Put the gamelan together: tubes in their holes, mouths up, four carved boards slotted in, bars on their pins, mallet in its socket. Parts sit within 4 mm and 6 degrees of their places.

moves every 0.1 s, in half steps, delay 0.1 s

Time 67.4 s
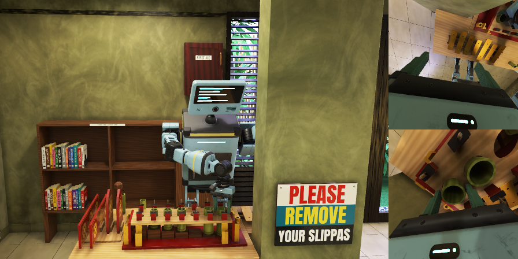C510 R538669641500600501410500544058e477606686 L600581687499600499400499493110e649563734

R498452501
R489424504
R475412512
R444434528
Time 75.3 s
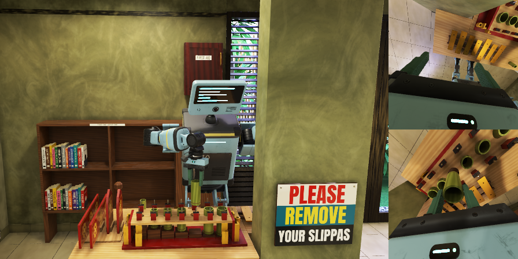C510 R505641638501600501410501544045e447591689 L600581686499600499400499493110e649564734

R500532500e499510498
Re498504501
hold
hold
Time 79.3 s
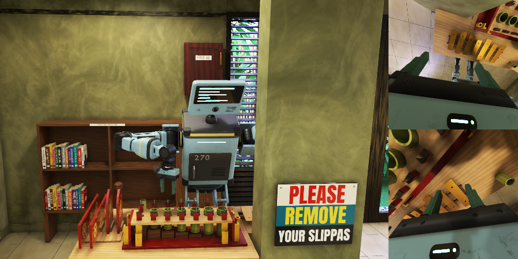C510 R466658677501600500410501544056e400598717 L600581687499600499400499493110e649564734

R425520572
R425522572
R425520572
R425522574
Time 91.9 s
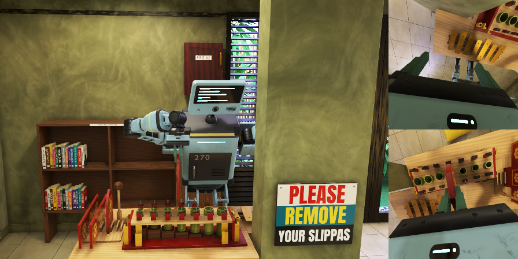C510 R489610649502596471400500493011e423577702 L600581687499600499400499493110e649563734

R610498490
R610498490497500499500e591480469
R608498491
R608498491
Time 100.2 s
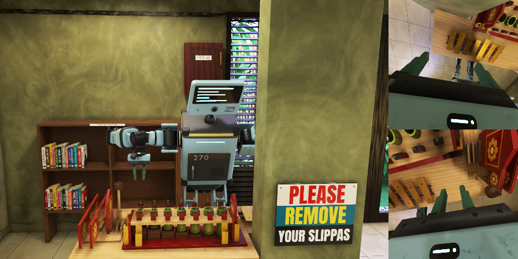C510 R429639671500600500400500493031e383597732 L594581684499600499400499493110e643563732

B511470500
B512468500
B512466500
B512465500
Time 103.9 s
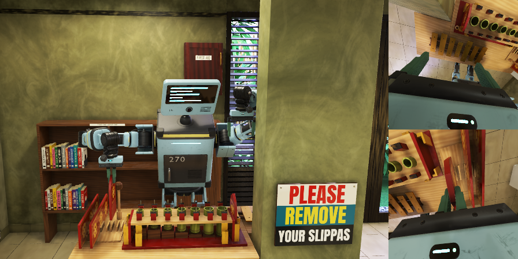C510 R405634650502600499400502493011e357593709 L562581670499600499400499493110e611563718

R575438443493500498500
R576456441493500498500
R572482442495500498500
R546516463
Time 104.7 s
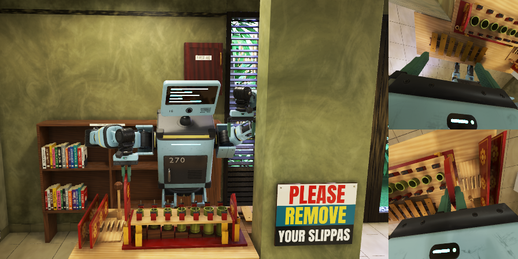C510 R423630636502600493400502493011e370590694 L562581670499600499400499493110e611563718

hold
hold
hold
R504506500
R509512501
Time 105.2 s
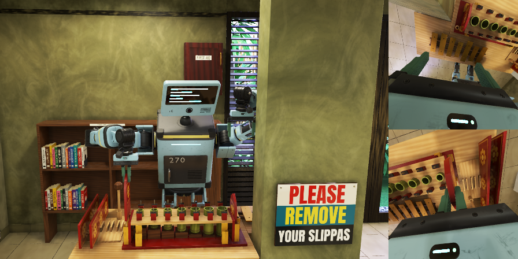C510 R424631636502600494400502493011e370590693 L562581670499600499400499493110e611563718

R507514502
R503512501
R500512500
R501512502
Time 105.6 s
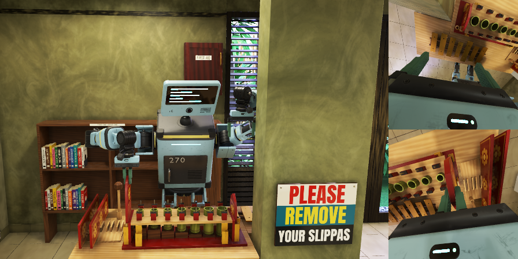C510 R425633636502600494400502493011e370591693 L562581670499600499400499493110e611563718

R501508504
R500504506
R501506502e501496502
R500510496504500499500
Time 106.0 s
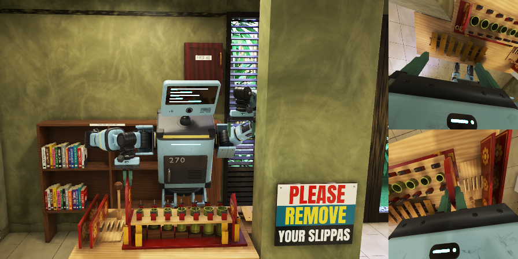C510 R425635637502600493400502493011e369591694 L562581670499600499400499493110e611563718

R500510489508500499500
R501510487509500501500
R501506491
hold
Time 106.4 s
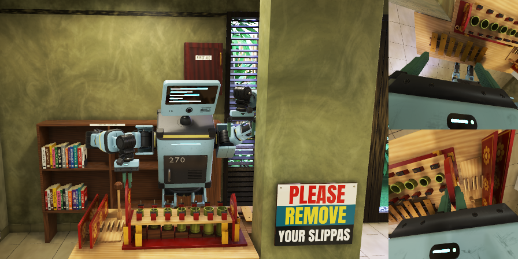C510 R425638634502600499400502493011e372592691 L562581670499600499400499493110e611563718

R500498500500500500500
hold
hold
R499518498
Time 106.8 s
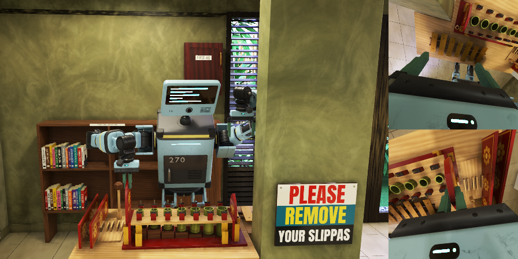C510 R425638634502600499400502493011e372592691 L562581670499600499400499493110e611563718

R499542498501500502500
R499560498503500501500
R499568498
R499562498
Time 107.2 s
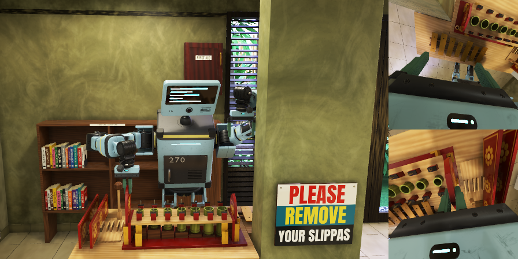C510 R425647634501600500400501494011e372597690 L562581670499600499400499493110e611563718

R499550498
R502526499
hold
R500500500
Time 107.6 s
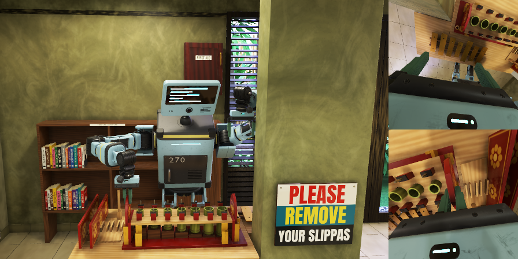C510 R425656633501600500400501494011e372600690 L562581670499600499400499493110e611563718

hold
R500502500502500499514
hold
R500500500
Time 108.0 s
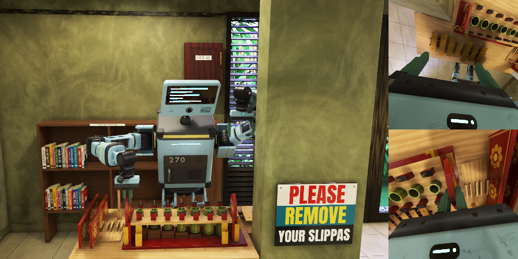C510 R425656633501600501400501493025e372600690 L562581670499600499400499493110e611563718

hold
R500496500
R500476500e499482503
R498452501
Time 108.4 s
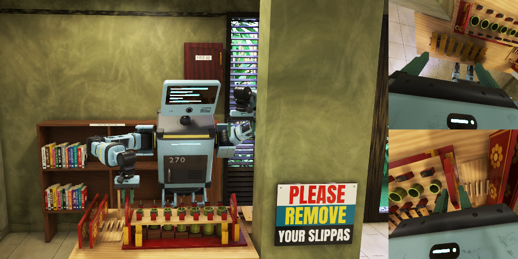C510 R425656633501600501400501493025e372598690 L562581670499600499400499493110e611563718

R489426504
R474416510
R442442522
R415484535500500500505
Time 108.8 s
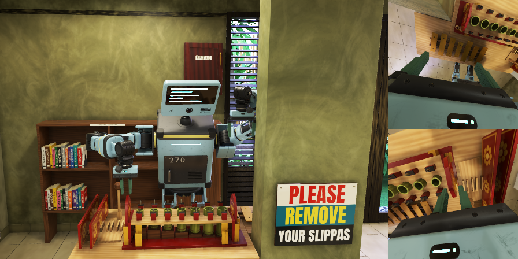C510 R419639636501600500400501493025e369593694 L562581670499600499400499493110e611563718

R400510541
R401520542
R401524542
R406524538
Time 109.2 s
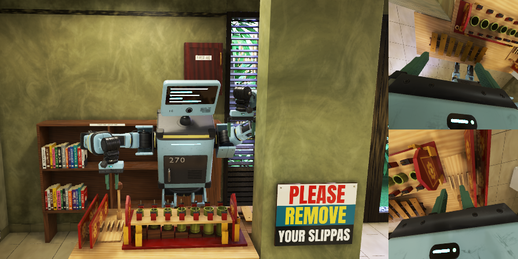C510 R397643645502600500400502493030e356597710 L562581670499600499400499493110e611563718

R420520533
R443514524
R470508511501500502500
hold
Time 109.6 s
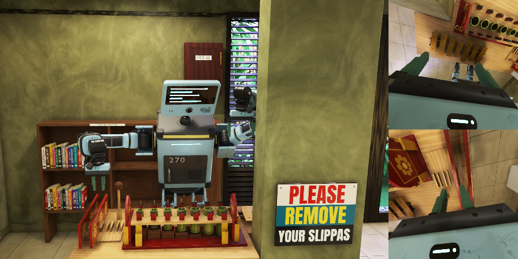C510 R384646650502600500400501493030e351600719 L562581670499600499400499493110e611563718

hold
hold
hold
R500518500e498496501
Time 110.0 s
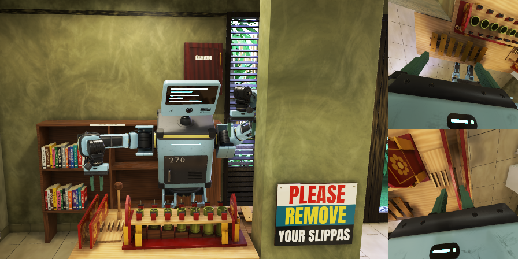C510 R385646650501600500400501493030e351600719 L562581670499600499400499493110e611563718

R500538500
R500556500
R500572500
R500578500
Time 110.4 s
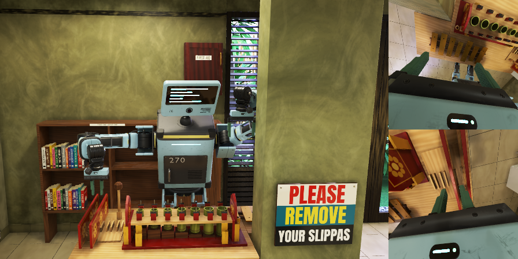C510 R385655650501600500400501493030e351602719 L562581670499600499400499493110e611563718

R500578500
R500564500
R500546500
R500522500
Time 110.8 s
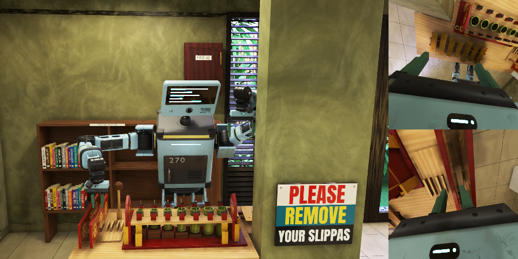C510 R385671650501600500400501494030e351605718 L562581670499600499400499493110e611563718

hold
hold
R500500500500500500470
hold
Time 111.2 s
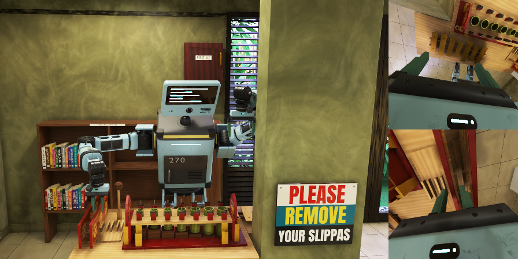C510 R385672650501600500400501494027e351605718 L562581670499600499400499493110e611563718

hold
hold
hold
hold
R500478500
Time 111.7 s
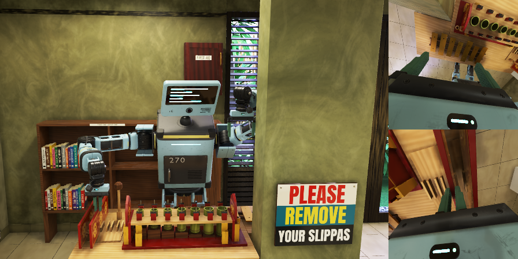C510 R385672650501600500400501494011e351605718 L562581670499600499400499493110e611563718

R500450500
R500418500
R500396500e500474500
R501386497e501468497
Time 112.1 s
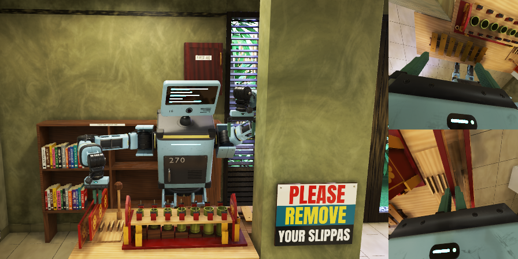C510 R385654650501600500400501493011e350602719 L562581670499600499400499493110e611563718

R501386497500502500500e504470494
R500388500e507472491
R502390499e510468488
R509392496500504500500
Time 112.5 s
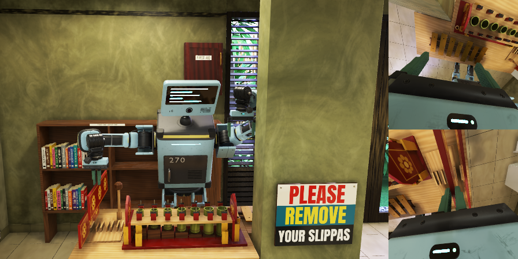C510 R385630650501600501400501494011e352595717 L562581670499600499400499493110e611563718

R521400492500510500500
R547428482500520500500
R571458473500530500500
R582482468498536501500
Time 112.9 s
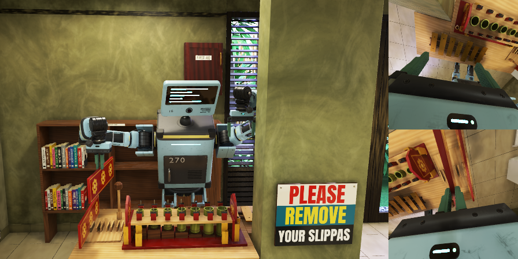C510 R396616645501600500401501512011e358589709 L562581670499600499400499493110e611563718

R583492470498536501500
R582496473500536500500e542478454
R582498473500536500500e547474454
R583498470498536501500
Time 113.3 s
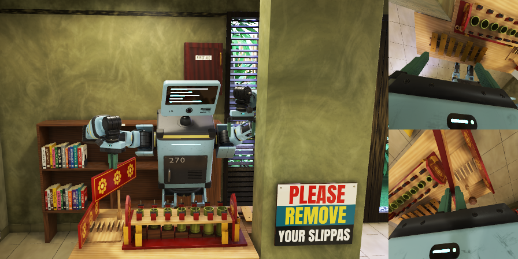C510 R411616640500600500407500536011e367584698 L562581670499600499400499493110e611563718

R581498471498536501500
R582498473500536500500
R582498473500536500500
R582496473500536500500
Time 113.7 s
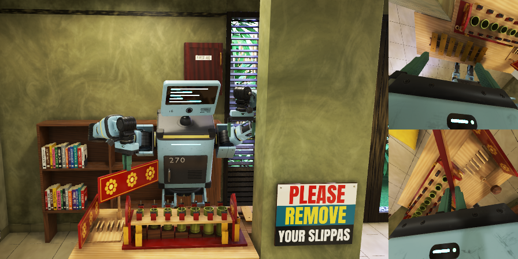C510 R429616634500600500420500560011e379581688 L562581670499600499400499493110e611563718

R582496473500536500500
R582498473500536500500e574482463
R582498473499536503500e576482469
R582496473498536501500e578488470
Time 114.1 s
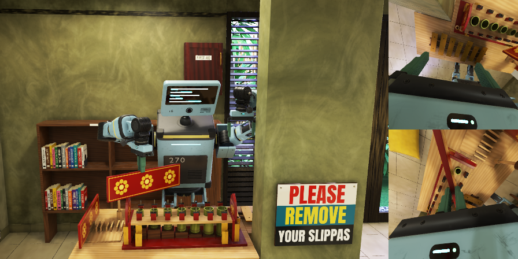C510 R449615627498600500443499582011e395578680 L562581670499600499400499493110e611563718

R582496473500536500500e584492472
R582498473500536500500e588492477
R582498475500536500500
R582500475500536500500
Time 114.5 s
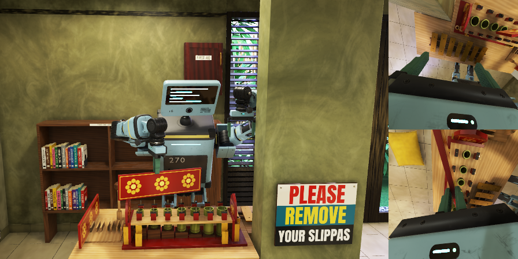C510 R464615622498600501465498594011e413577675 L562581670499600499400499493110e611563718

R582502473500536500500
R578522474498534501500
R569546478498530501500
R544574485500518500500
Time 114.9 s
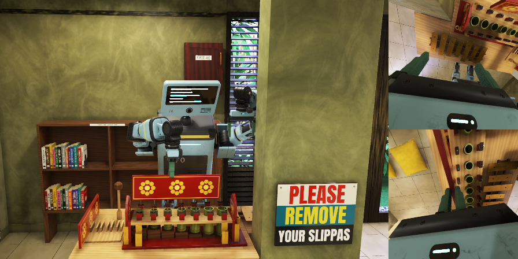C510 R483622615498600501492498600011e434580673 L562581670499600499400499493110e611563718

R516596496500508500500
R500608500
R496604501
R501584502502498499500
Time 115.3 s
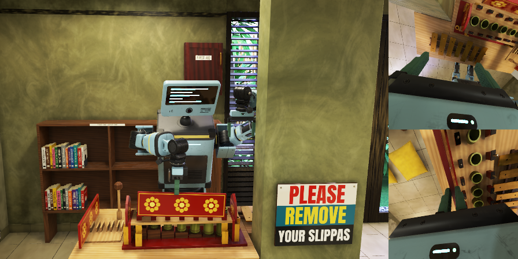C510 R483643615498600502494498600011e432591671 L562581670499600499400499493110e611563718

R501560502
R501530502
hold
hold
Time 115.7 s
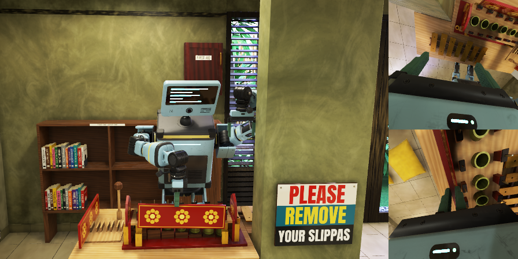C510 R483651615498600502493498600011e432595670 L562581670499600499400499493110e611563718

hold
R500504506
R500510511
R498512507
R499512503502500499500
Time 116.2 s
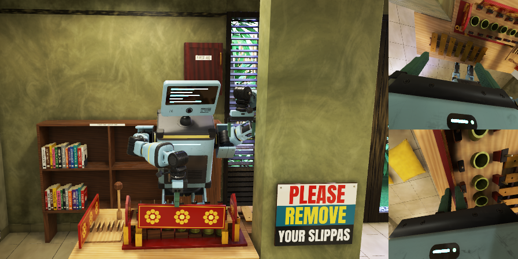C510 R483653617498600502494498600011e430596670 L562581670499600499400499493110e611563718

R501514502
R503514501
R504510500
R506506500
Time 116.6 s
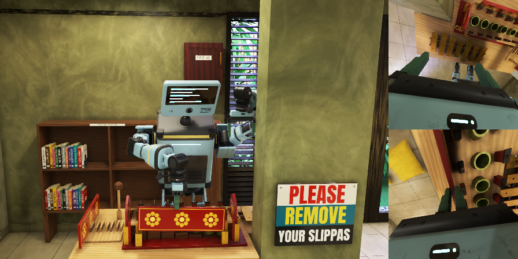C510 R484656617498600503494497600011e431597670 L562581670499600499400499493110e611563718

R504506500499500498500
R500510500
R496514500500500496500
R495512498500500494500
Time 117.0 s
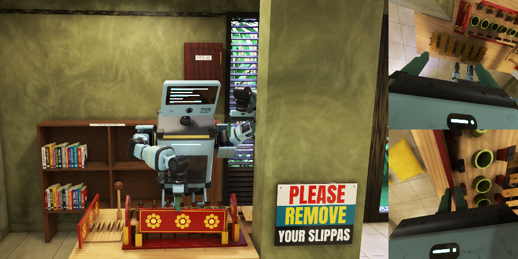C510 R484659617499600503494497600011e430599670 L562581670499600499400499493110e611563718

R496506500
hold
R500498500
hold
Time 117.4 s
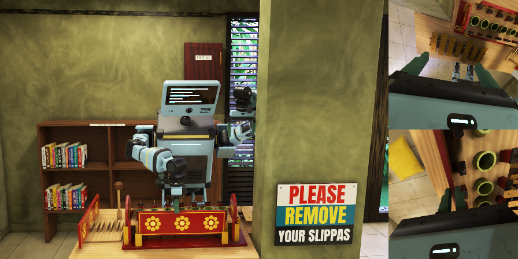C510 R483660617501600502494498600011e428599669 L562581670499600499400499493110e611563718

R500502500
R500520500
R500542500
R499552498499500498500
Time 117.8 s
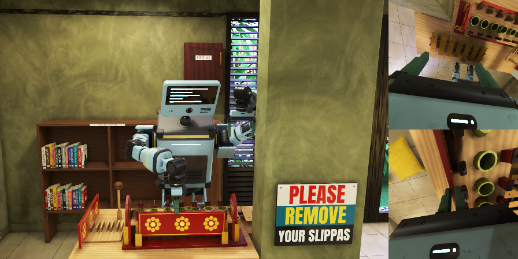C510 R483663616501600502494498600011e429602669 L562581670499600499400499493110e611563718

R499548498
R498530501
hold
R500500500
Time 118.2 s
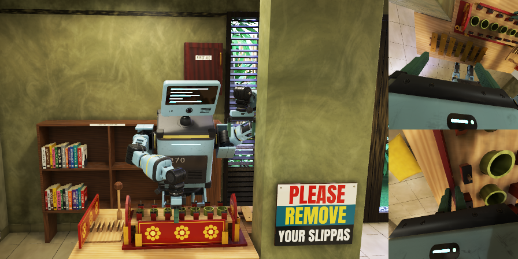C510 R483671616502600502494498600011e428606669 L562581670499600499400499493110e611563718

hold
hold
R500502500500500500510
R500502500500500500508
